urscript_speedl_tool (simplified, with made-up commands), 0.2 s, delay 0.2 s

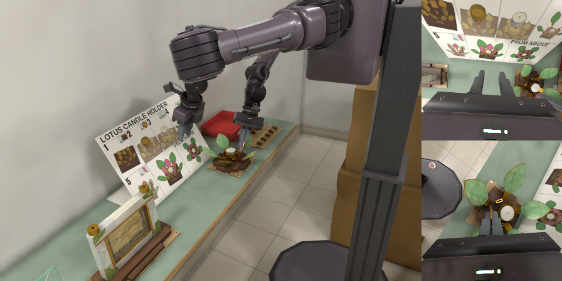R 71 629 1086, -30 88 -36, -94 -34 -4, 2. L -132 491 945, -29 94 19, 54 0 84, 30. Base. Camera 713, -4 48 87, 100 9 0

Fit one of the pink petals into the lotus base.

right: speedl(in_tool([0.001, 0.000, -0.002, 0.00, 0.00, 0.00]), a=5)
right: rq_move(254)
left: speedl(in_tool([0.000, 0.000, 0.000, 0.00, 0.00, 0.00]), a=5)
left: rq_move(185)
set_base([0.000, 0.000, 0.00])
